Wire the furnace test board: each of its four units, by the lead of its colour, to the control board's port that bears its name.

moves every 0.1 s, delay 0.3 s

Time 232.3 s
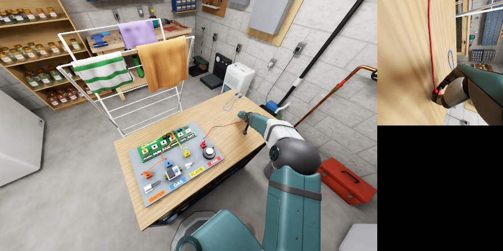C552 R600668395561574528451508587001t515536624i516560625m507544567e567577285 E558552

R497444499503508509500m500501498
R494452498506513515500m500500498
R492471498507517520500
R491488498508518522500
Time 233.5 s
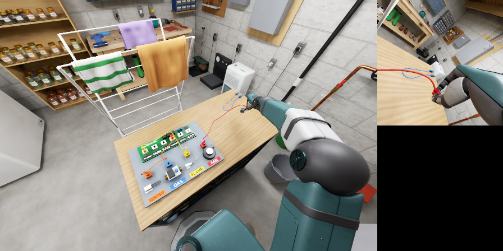C552 R591636393514595526513472595001t515536624i516560626m507544564e563560273 E558552

R497500499502505507500
hold
hold
R500500500500500500500
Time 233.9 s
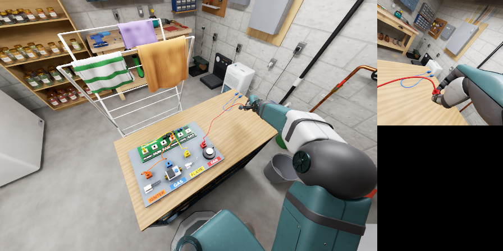C552 R587637392497594534537470588001t515536624i516560626m507544564e563558271 E558552

hold
hold
hold
hold
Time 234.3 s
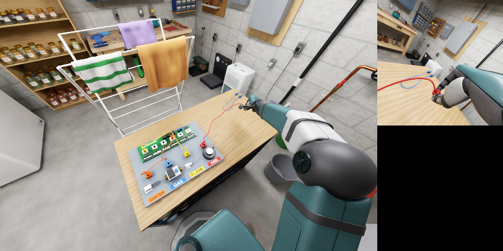C552 R587636392496594534537470588001t515536624i516560626m507544564e563557271 E558552

hold
B495500500
B488500500
B479500500
B471500501
B463500500
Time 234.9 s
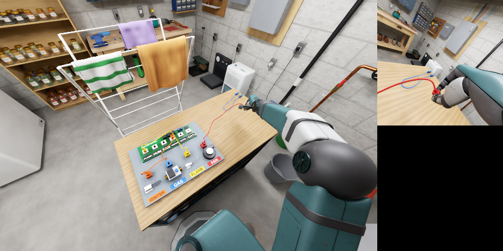C552 R587637392496594533537470588001t515536624i516560626m507544564e563557271 E558552

B456500500
B450500500
B444500500
B439500500
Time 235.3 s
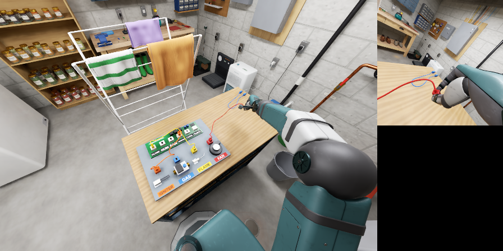C552 R587636392496594533537470588001t515536624i516560626m507544564e565557272 E558552

B435500500
B431500501
B428500501
B427500501
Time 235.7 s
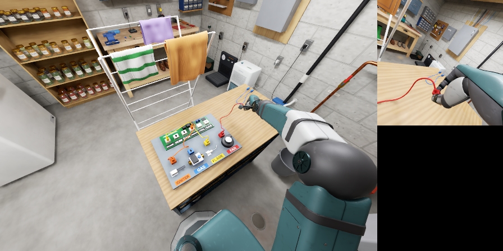C552 R587636392496594534537470588001t515536624i516560626m507544564e566557273 E558552

B427500500
B427500500
B429500500
B431500501
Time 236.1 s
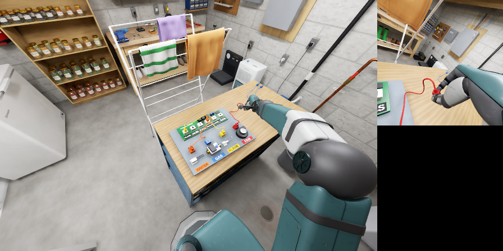C552 R587636392496594534537470588001t515536624i516560626m507544564e563557271 E558552

B434500501
B438500500
B444500500
B450500500
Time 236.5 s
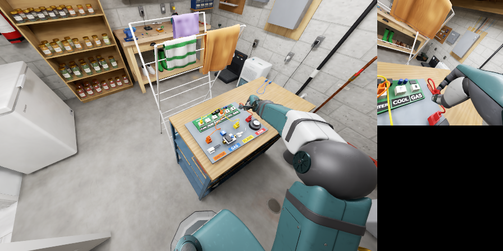C552 R587636392496594534537470588001t515536624i516560626m507544564e563557271 E558552

B456500500
B463500500
B471500500
B479500500
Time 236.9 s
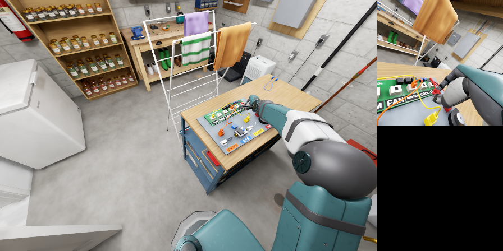C552 R587636392496594534537470588001t515536624i516560626m507544564e565557272 E558552

B487500500
hold
hold
Rt501506498i501492497
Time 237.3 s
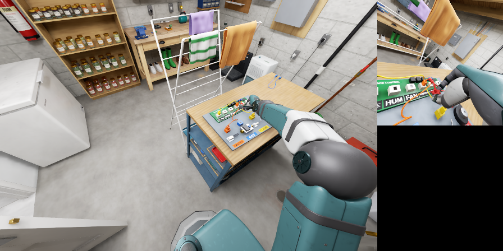C552 R587636392496594534537470588001t515536624i516560626m507544564e563557271 E558552

hold
hold
hold
R500500501500501501500
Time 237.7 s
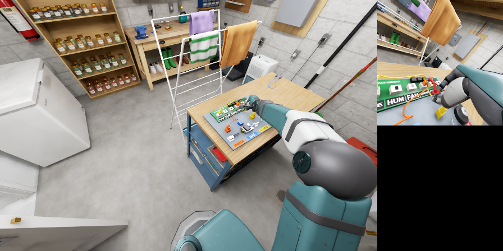C552 R587636392496594534537470588001t515536624i516559625m507544564e563557271 E558552

R498500506502504506500
R496500512504508513500
R494501518505512518500
R493502520506514522500t501508498
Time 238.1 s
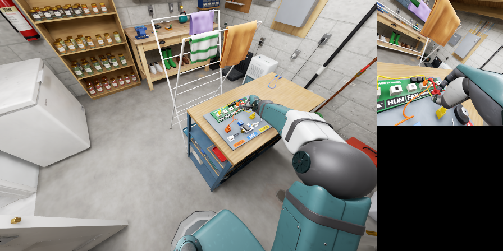C552 R587636393494594535540471587001t515535624i516559625m507544564e563558272 E558552

R492501521507515523500t501510497i501491497
R492501522507515523500t502511497i502489497m500501499
R492502522507515523500t502512496i502488496
R492505521507514523500t502514496i502486495
